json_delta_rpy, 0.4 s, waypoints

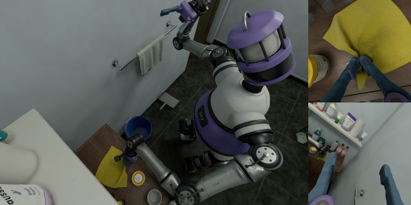R 337 -298 1339, 78 62 -7, 58 -69 42, 100. L 611 190 817, 33 34 -88, 71 -70 0, 2. Camera 468 325 1722, -5 -50 -86, -100 8 0

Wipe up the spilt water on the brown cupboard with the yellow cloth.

{"right": {"position": {"x": 1.4, "y": -0.3, "z": -0.8}, "rotation": {"roll": 0.0, "pitch": 0.1, "yaw": 0.0}}, "left": {"position": {"x": -1.1, "y": -26.1, "z": -11.0}, "rotation": {"roll": 0.0, "pitch": 0.0, "yaw": 0.3}, "grip": 0.05}}
